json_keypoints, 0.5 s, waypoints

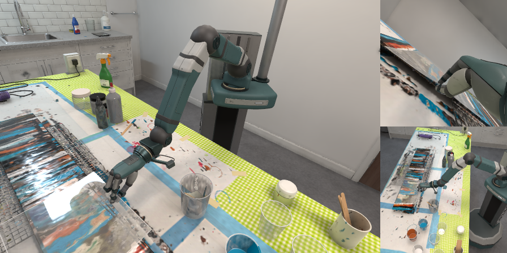R 643 -449 46, 47 -34 -82, 61 -55 57, 0, tips 15 34 124, 17 51 125, 6 44 68. Camera 1047 -266 561, -84 5 -53, 2 100 6
{"arm": {"points": [587.5, -408.6, 144.0, 637.3, -443.5, 40.1, 649.5, -454.4, 51.5], "thumb": [15.3, 33.9, 124.0], "index": [16.7, 50.8, 125.4], "middle": [6.5, 43.9, 68.4]}}

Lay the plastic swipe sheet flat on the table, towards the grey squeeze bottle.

{"arm": {"points": [588.0, -408.0, 186.6, 637.6, -442.9, 82.6, 649.9, -453.8, 94.0], "thumb": [15.3, 37.9, 123.0], "index": [17.0, 47.5, 124.4], "middle": [6.5, 43.9, 68.8]}}
